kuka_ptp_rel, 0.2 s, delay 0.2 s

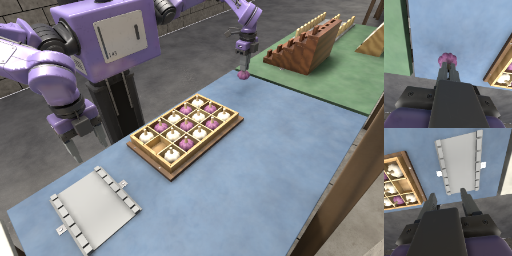R joints 156 58 21 113 -39 -88 56, 452 -339 173, 0 0 -100, 1 -100 0, 60. L joints 146 78 29 115 -54 -97 62, 431 380 112, 0 0 -100, 2 -100 0, 8. Torso joints 709. Base. Camera 933 -426 582, -55 51 -66, 71 70 -5

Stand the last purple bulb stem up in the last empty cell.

R: PTP_REL {A1 0.17, A2 0.08, A3 -0.08, A4 0.15, A5 -0.04, A6 -0.04, A7 0.09}
L: PTP_REL {A1 -3.53, A2 -8.25, A3 3.66, A4 1.25, A5 1.37, A6 5.39, A7 4.60}
L: GRIP(5.6)
